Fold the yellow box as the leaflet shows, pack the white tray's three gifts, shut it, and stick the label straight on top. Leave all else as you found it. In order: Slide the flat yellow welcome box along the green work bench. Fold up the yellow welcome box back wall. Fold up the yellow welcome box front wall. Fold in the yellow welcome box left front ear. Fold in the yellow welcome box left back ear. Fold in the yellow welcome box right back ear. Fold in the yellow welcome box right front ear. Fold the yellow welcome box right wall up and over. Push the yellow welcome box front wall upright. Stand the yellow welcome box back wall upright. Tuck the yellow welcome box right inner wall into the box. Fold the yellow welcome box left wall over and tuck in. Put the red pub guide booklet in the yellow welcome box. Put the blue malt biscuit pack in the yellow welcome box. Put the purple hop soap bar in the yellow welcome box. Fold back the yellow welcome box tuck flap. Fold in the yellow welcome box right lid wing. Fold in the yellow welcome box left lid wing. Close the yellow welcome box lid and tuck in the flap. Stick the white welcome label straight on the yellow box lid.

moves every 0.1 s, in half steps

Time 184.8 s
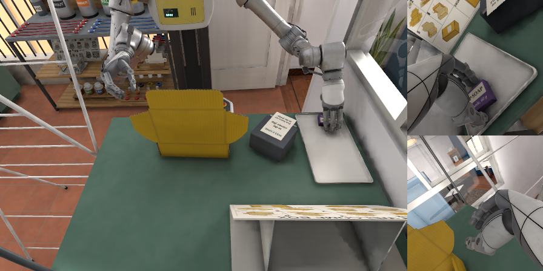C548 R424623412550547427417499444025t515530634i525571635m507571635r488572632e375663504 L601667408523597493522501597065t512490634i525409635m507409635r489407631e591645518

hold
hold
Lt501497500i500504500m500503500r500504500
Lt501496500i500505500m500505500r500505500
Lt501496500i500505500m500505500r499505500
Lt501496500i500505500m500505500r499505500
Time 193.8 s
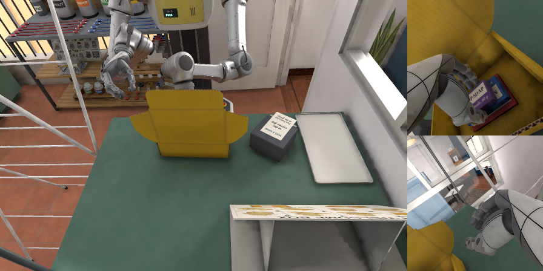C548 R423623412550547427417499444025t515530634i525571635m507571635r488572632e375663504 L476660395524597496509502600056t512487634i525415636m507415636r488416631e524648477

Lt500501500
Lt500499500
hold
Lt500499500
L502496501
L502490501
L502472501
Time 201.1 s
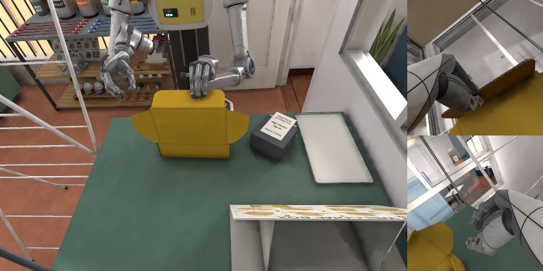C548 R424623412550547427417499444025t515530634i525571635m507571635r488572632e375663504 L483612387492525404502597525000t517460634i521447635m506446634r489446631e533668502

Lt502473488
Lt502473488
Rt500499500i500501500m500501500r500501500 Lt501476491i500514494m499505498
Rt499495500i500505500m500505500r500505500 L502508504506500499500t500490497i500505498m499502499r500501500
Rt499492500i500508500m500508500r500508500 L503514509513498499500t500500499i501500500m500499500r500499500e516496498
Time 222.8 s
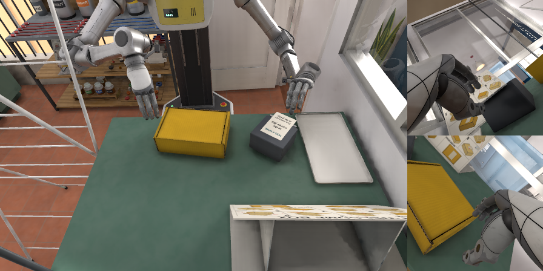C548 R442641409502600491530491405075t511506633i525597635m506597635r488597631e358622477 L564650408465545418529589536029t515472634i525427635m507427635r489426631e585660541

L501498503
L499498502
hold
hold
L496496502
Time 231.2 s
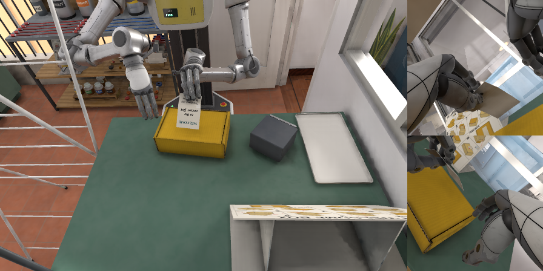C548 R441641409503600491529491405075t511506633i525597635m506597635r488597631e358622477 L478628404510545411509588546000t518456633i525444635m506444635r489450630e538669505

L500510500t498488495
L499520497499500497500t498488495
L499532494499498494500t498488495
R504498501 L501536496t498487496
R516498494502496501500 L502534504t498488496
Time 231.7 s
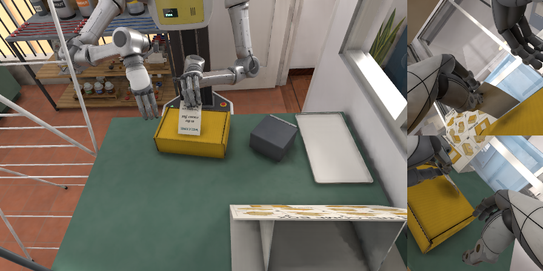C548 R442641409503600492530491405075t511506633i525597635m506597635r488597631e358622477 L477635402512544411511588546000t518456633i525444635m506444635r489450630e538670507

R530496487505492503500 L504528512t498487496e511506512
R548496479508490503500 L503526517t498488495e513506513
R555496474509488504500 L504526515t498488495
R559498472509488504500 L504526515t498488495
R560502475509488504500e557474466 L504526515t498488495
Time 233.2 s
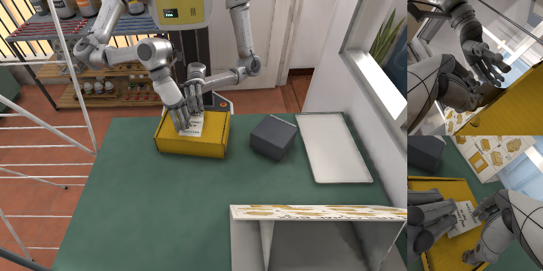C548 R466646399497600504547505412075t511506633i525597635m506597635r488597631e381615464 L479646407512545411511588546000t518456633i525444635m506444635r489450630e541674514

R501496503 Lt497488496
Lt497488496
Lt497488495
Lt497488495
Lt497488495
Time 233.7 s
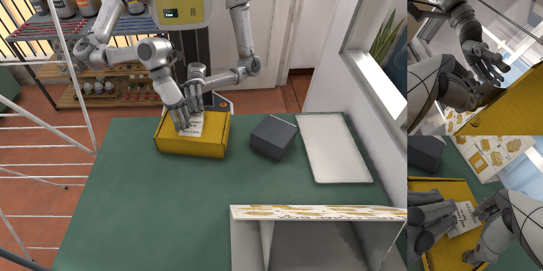C548 R466645399497600504547505412075t511506633i525597635m506597635r488597631e381615464 L479646407512545411511588546000t518456633i525444635m506444635r489450630e541674514

Lt497488496
R502504501 Lt498494498i499504499m500503499
R502516501 Lt500499500i500500501m500501500
R503524502 Lt500501500i500499500m500499500r500499500
R503522502 L499496502
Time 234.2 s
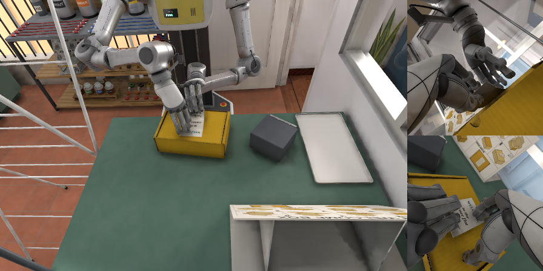C548 R466648399497600504547505412075t511506633i525597635m506597635r488597631e382617465 L479646407512545411511588546000t517457634i525443636m507443635r489450630e541674514

R502512501 Lt500501500i500499499m500498500r500498500
L499494502t500501500i500498500m500498500r500498500
L502494508t499505500i500495500m500495500r500494500
L504496519t499508500i500493500m500493500r500490501
Rm500502501 L507496533t499508500i500494500r500490501
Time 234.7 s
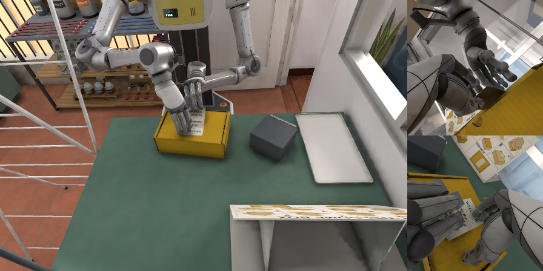C548 R467649399498600503548503412073t511506633i525596635m507594635r488597631e382618465 L479646409512545411511588546012t516465634i525437635m507436635r489441631e541674515

Rm500503501 L509494544t499506499r500491501
Rm500504501 L514496550e518506531
Ri499501500 L517496550e522504532
Rm500503501 L536492536502502501500t500500501e539500528
L565484517505506503500t500499501e567490523
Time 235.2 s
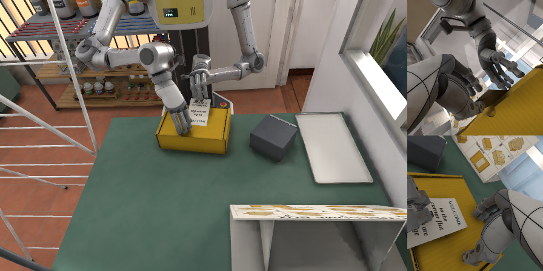C548 R467649399498600503548503412074t511506633i525597635m507596635r488597631e382618465 L485644420510546412511588547018t515469634i525435635m507435635r489434631e547675524

L589478504507510504500t500498501e589476518
R499506502m499503501 L598476498508510506500e597466517
Rm499504501 L597474495508510503500t500498500e598458515
L595474494508510503500e600450516
R497506501504500501500 L594476495508510506500e598444522
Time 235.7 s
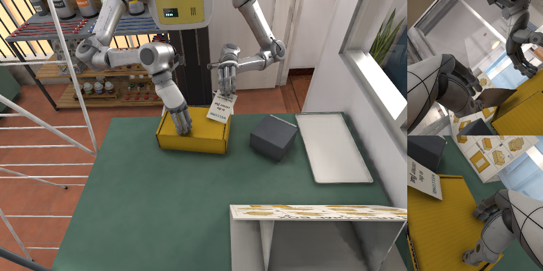C548 R467649399498600502547503412074t511506633i524597635m507595635r488597631e382618465 L508639420501552415513585552016t516467634i525435635m507435635r489434631e573666529

Rm499505501 L594474495508510506500t500499500
L590476495508510503500t500499500
L577478496506508502500t500499500
Rm500505502 L553486497503504502500
Rm500506502 L523492498
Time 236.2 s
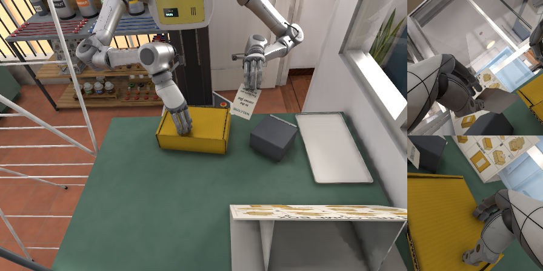C548 R467649399498600503548504412074t511506633i524597635m506595635r488597631e382617465 L529634419491557418514582556015t516466634i525435635m507435635r489434631e592651536

L504498501500500500500
L497498501
hold
Rm500507501
hold
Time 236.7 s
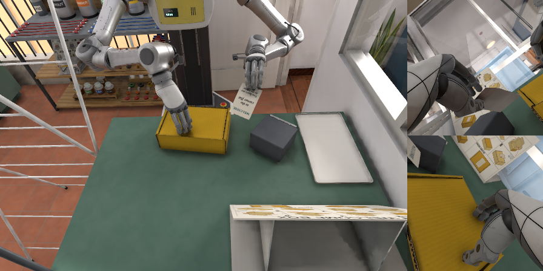C548 R467649399498600503548504412074t511506633i524597635m506595635r488597631e382617465 L529634419491557418514582556015t516466634i525435635m507435635r489434631e593651537

R496504502 L496498502t500503499i500498500m500497500r500498500
R496490502m500508501 L484488499499498497500t499505499i500496500m500496500r500496500e500494478
R494474501 L471478497498494496500t499505500e492496458
R480464501500496500500m500501500 L456468495498492496500t499504500
R463466504498492499500m500495499 L441466495499490494500
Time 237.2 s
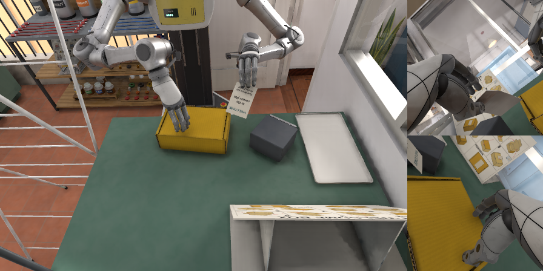C548 R465645399497600504548505413078t511506633i524597635m506602636r488597631e380615465 L524630418495556418513582555024t515471634i525431635m507431635r489430631e591651530

R449476505497490498500 L427474490497488493500t500501500
R446486502497490498500m500496499 L421486486497486491500
R450494503498492499500 L419496485497484491500t500499500e413532425
R460494502498492499500 L419500485497484491500e411528431
R477494502 L419500485496486492500e406524440
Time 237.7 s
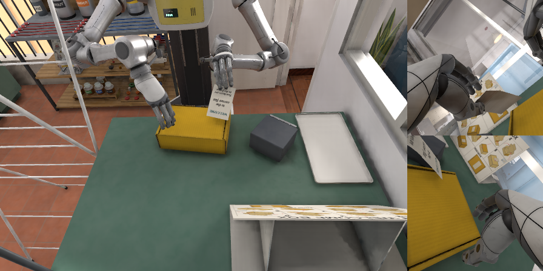C548 R453642399499600501556501417075t511506633i524597635m506597635r488597631e369614468 L505627413510554416512583555024t515471634i525431635m507431635r489430631e571659510

L422502484496486492500t500499501e406520447
L425504486497486493500t500498501e408514454
R499500504 L428504488497488493500e414510460
L435504493499492494500e429506470
L443506496499496497500e442504478
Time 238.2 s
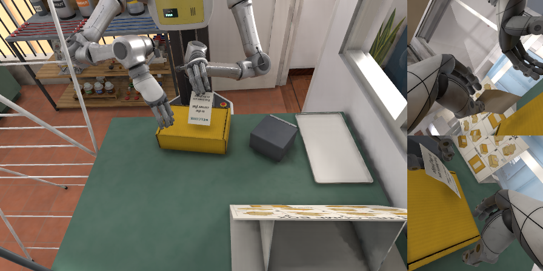C548 R452642399499600501556501417075t511506633i524597635m506597635r488597631e368614468 L485628409524551417511583554022t515469635i525431635m507431635r489430631e548663498

L453506498499498497500e455502485
R502498501 L464506500499498497500e464502488
L480504501
Lt500500499
hold
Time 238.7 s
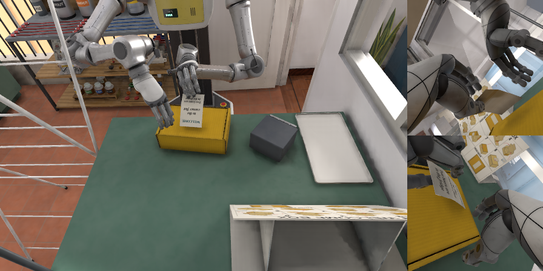C548 R452642399499600501556501417075t511506633i524597635m506597635r488597631e368614468 L478630408526550417512583554022t515469634i525431635m507431635r489430631e540663496

hold
Lt500501500
hold
hold
L503500502
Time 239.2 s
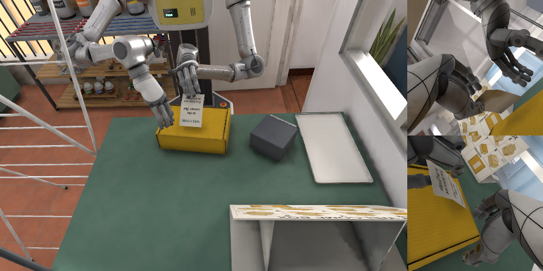C548 R452642399499600501556501417075t511506633i524597635m506597635r488597631e368614468 L478630408525550417512583554023t515470634i525431635m507431635r489430631e541663496

hold
L502498501
hold
hold
hold
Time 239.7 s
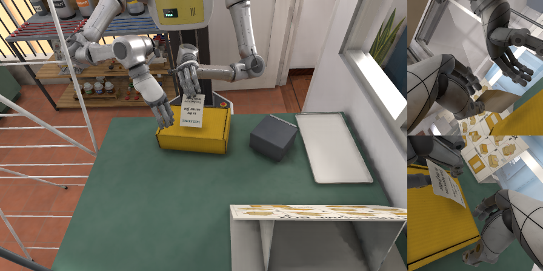C548 R452642399499600501556501417075t511506633i524597635m506597635r488597631e368614468 L479630408525550417512583554023t515470634i525431635m507431635r489430631e541663496

L501500503
L498508499499498502500
L499516494500496500500t500500501
L499522494
L498524496
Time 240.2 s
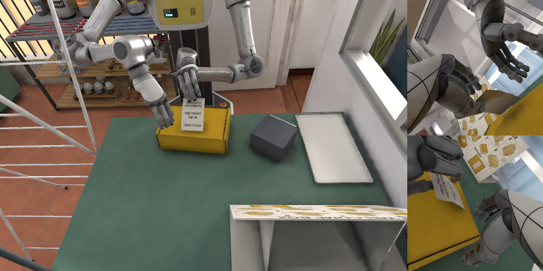C548 R452642399499600501556501417075t511506633i524597635m506597635r488597631e368614468 L478634407527550418511583554023t515470635i525431635m507431635r489430631e540664497

R511500502 L501524503
R521502504 L502524511
R530504506501498503500 L504526515
R533506508499496504500 L503524514t500500499e511504512
R533510508499492504500 L503520509e510502507
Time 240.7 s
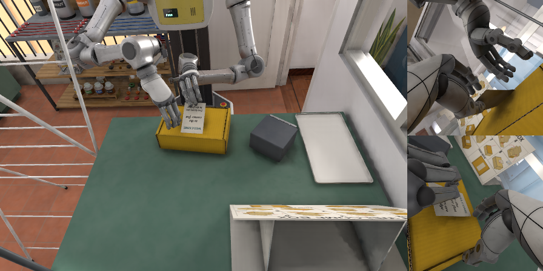C548 R458643400497600501558503418075t511506633i524597635m506596635r488597631e373614467 L479640409527550418511583554023t515470634i525431635m507431635r489430631e542666501

R531512508499490504500 L501518506
R523516506499490504500 L501514506t500501500
R515516503499488504500 L501508506
R508516503501490503500
R503516502500494500500
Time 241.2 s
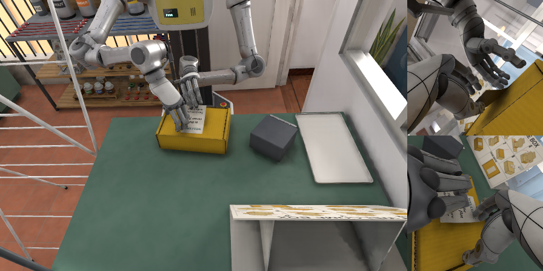C548 R463647400493600501565505424075t511506633i524597635m506597635r488597631e377615466 L479643410527550418511583554023t515470634i525431635m507431635r489430631e543667502

R501516503
R501512503
R499510502
R499508502i501500500
Lt500499500
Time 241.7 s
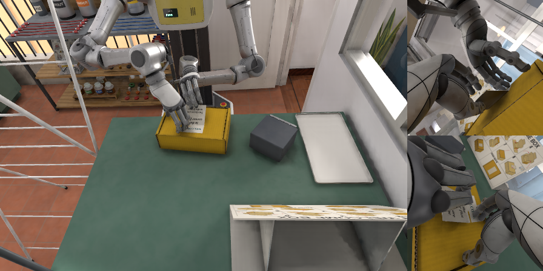C548 R463649400494600500566503425074t511506633i524596635m506596635r488597631e376616466 L479643410527550418511583554023t515470634i525431635m507431635r489430631e543667502

hold
hold
Rm500501501 L500498500508500506500
L503500499517500511500
Ri501501501 L504500498523500513500
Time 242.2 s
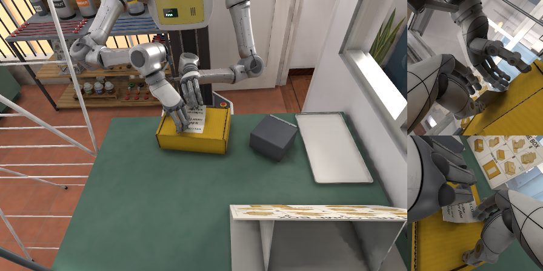C548 R463649400495600499565503424074t511506633i525596635m507596635r488597631e376617466 L479644410524558422507579561023t515469634i525431635m507431635r489430631e541667502

L505500496528500512500
L505500496530500513500
L504500498530500513500e478494483
L504500498529500510500
L504500498529500510500
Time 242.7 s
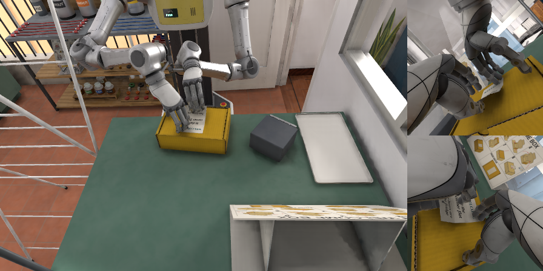C548 R463649400495600499565503424074t511506633i525596636m507596636r488597631e376617466 L480645409517577438500563578022t515469634i525431635m507431635r489430631e535667500

L504500498529500510500t500501500
Ri500501499 L504500498529500510500
L503502499528500509500e481486478
L503502499524500507500t500501501e495480475
Ri500501500 L504498505517500504500
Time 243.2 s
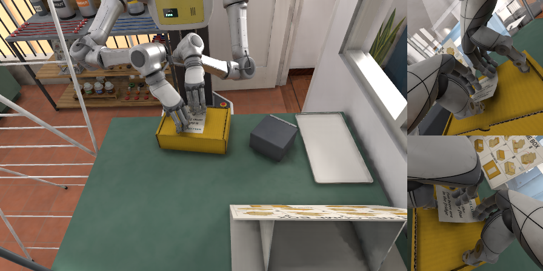C548 R463649400494600499566503425074t511506633i525596635m507596635r488597631e376617466 L480647410509592461495539592023t515470635i525431635m507431635r489430631e531664495

L505496511506500502500
L503496514
L503496514
Rm500502500 L504498512t500499499
L504498512t500498499
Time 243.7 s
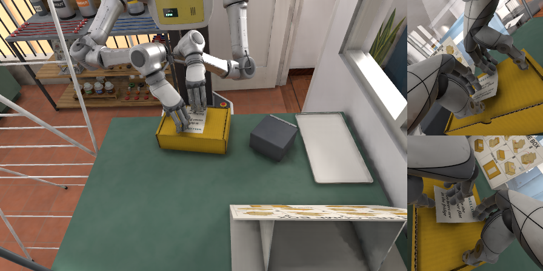C548 R463649400494600499566503425075t511506633i525597635m507596635r488597631e376616466 L481646413508592463495538592023t515469634i525431635m507431635r489430631e531664495

L501496513
L502496511
Ri500501501m500501501 L504496512
L502496511
hold
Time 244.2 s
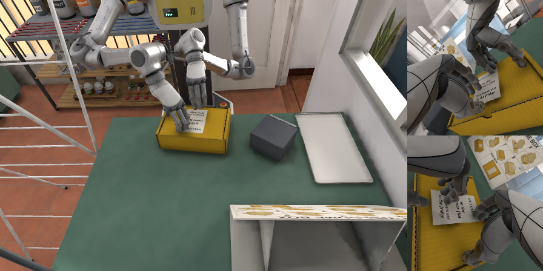C548 R463649400495600499566503425075t511506633i525597636m507597635r488597631e376616466 L481646415508592462495538592022t515468634i525431635m507431635r489430631e531665496

hold
hold
L502498501
L505494503
Ri500501499 L518482509494500501500e520498499
L533470515489500502500
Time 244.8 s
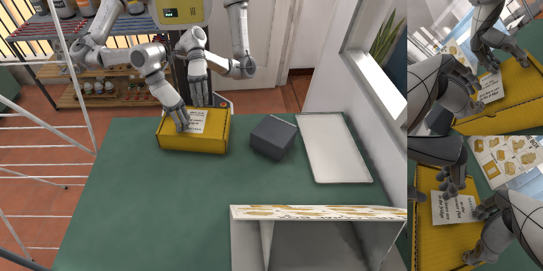C548 R463649400495600499566503425075t511506633i525597635m507596635r488597631e376617466 L483643417508591460495540591022t515468634i525431635m507431635r489430631e532665496

L554462517483502503500
R501506506 L575462514481506504500
R506506513505504503500m499502500 L591468508481510504500
R511506524507510504500 L603476501481514504500e612498555
R516506534508514506500 L608478497479514503500e620492565
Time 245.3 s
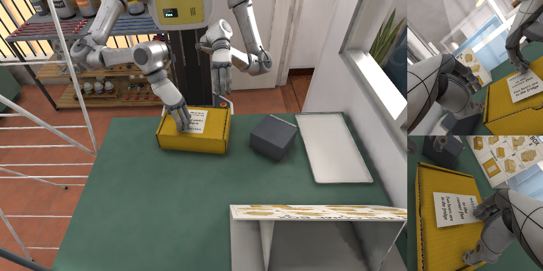C548 R464649403494600501562505421077t511506633i524598635m505599635r488597631e377617466 L505635418501583445501555583022t515468634i525431635m507431635r489430631e553666506

R518506538508514506500m501499501 L610478497479514503500
R518506541509514504500i501498501m502498501 L608478497478514504500
R517506543509514504500m502497501 L602480498479514506500
R513508545509514504500i502496501 L590484498481512504500
R512510547508514506500i502493501e511502498 L572488497484510502500
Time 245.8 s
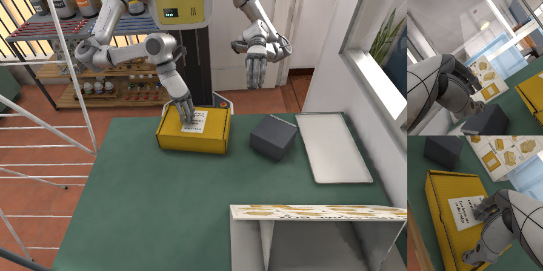C548 R468649412493600506551509415077t511506633i524601635m507597635r488597631e380619466 L529630417492573432508568573022t515468634i525431635m507431635r489430631e579661527

R511510545508512506500i502493501m500499500 L537492498
R510508543507512504500i501494500 L510496499
R514510536508510503500i501493500
R520510528508508503500
R526508515507506504500
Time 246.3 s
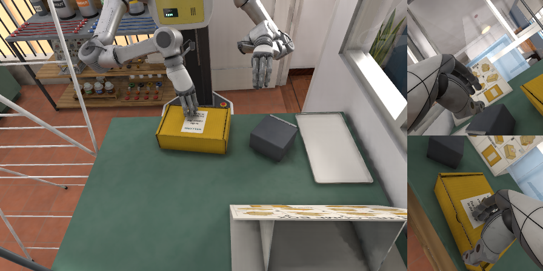C548 R472649421492599510541512410073t511506633i525594635m506596635r488597631e383620466 L534629417490571430509571570022t515468634i525431635m507431635r489430631e582659531

R532508507505504503500
R533508501503504502500i501500501
R529508493i501503501
R516508479i501506501m500503501
R505506467503500499500i501509500
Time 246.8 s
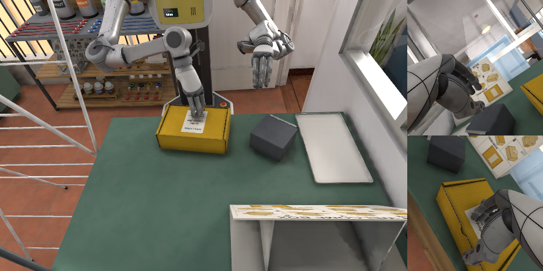C548 R479649419492599511539513409068t511506633i525587636m506594635r488597631e391619464 L534629417490571430509571570022t515468634i525431635m507431635r489430631e582659531

R494506458i501512500m500504501
R489508455500500500500i500513499m500505500
R486508452i500512499
R485508454i499512499
R485506454m500503501
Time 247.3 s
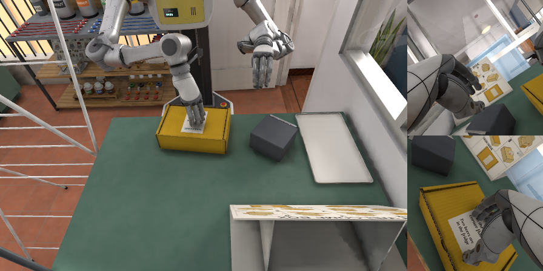C548 R478649408492599510540512409074t511506633i526595635m507597635r488597631e393616463 L534629417490571430509571570022t515468634i525431635m507431635r489430631e582659530

R487506455499502502500i499509500m500503501
R486502457
R484492466498504499500i499505499
R481476485495504497500
R473458504492504494500i499496500m500500499
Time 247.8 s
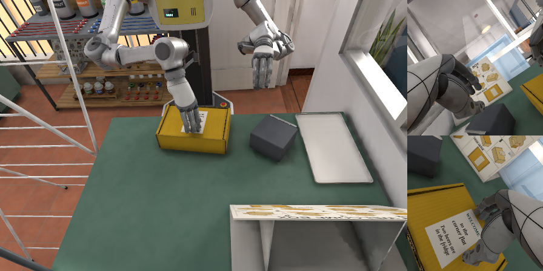C548 R474645398494600507538508408079t511506633i525603635m507599636r488597631e393614462 L534629416490571430509571570022t515468634i525431635m507431635r489430631e582659530

R452454521490508493500i500494501m500498500e446498509
R439462527490510493500i500494501m500498500e432502515
R437472526492510494500m500498500
R450480522495508497500
R472488513
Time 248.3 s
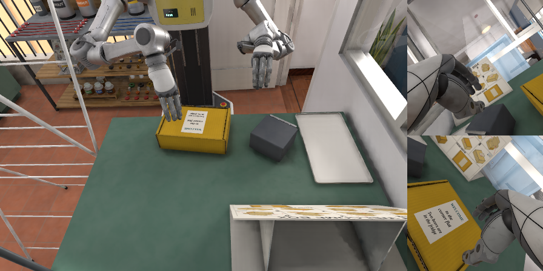C548 R461637403500600499531499405075t511506633i524597636m507597635r488597631e378615465 L534629417490571430509571570022t515468634i525431635m507431635r489430631e582660530

R489496505
hold
hold
hold
hold
L496498502
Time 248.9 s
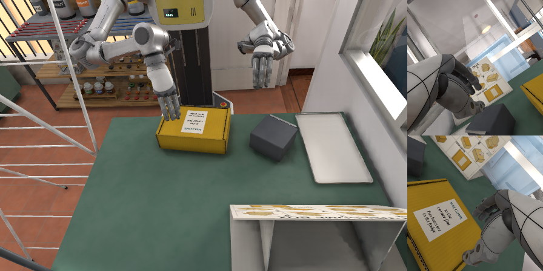C548 R461638403499600500531500405075t511506633i524597636m507597635r488597631e377615465 L534629417490571430509571570022t515468634i525431635m507431635r489430631e582659530

hold
L496498502
hold
hold
R483492518492504497500 L499494502t500501500i500499500m500498500r500499500
R466484537486510496500 L499492502t499505500i500495500m500495500r500495500
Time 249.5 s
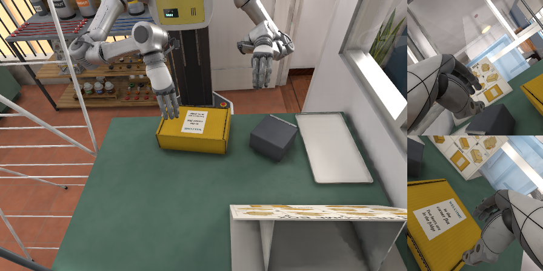C548 R459637405500600496529496404075t511506633i524597636m507597635r488597631e375615466 L534629416490571430509571570023t515469634i525430635m507430635r489429631e582660530

R449476555481514497500 L498488503t499508500i500492500m500492500r500492500
R441472564478518497500 L497488505t498510500i500490500m500490500r500490500
R439472567476520496500 L498488503t498510500i500489500m500489500r500489500
R440472566476520496500 L499486502t499508500m500492500r500492500
R446476560479518496500 L499486502
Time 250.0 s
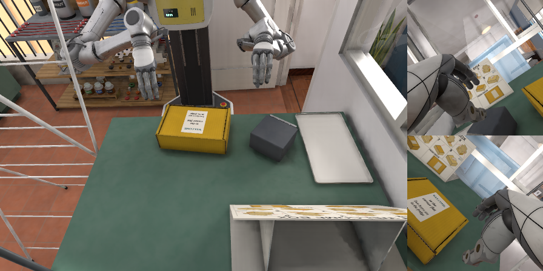C548 R444629420503597475512474404075t511506633i524597636m507597635r488597631e361622475 L534626417490571430509571570051t513483634i525415635m507415635r489415631e583658529

R455480549482514498500e465508527 L499488502
R473488530491508499500 L499490502
L499490502
hold
hold
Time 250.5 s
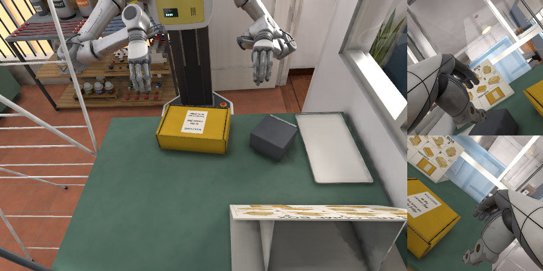C548 R439628425503595469507469405075t511506633i524597636m507597635r488597631e356623479 L534624417490571430509571570053t513484634i525415635m507414635r489414631e583657527

L499498502
hold
R498498503
hold
hold
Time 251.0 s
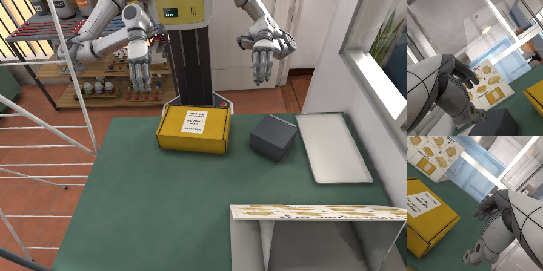C548 R439627425503595469507469405075t511506633i524597636m507597635r488597631e355623479 L534624417490571430509571570053t513484634i525415635m507414635r489414631e583657527

hold
hold
hold
hold
hold
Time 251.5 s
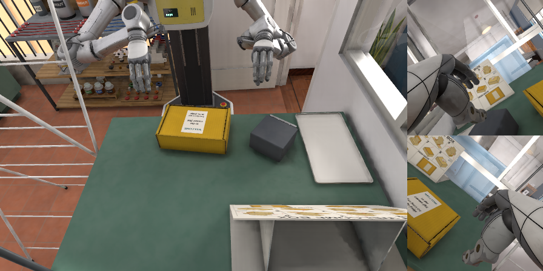C548 R439627425503595469507469405075t511506633i524597636m507597635r488597631e355623479 L534624417490571430509571570053t513484634i525415635m507414635r489414631e583657527

done
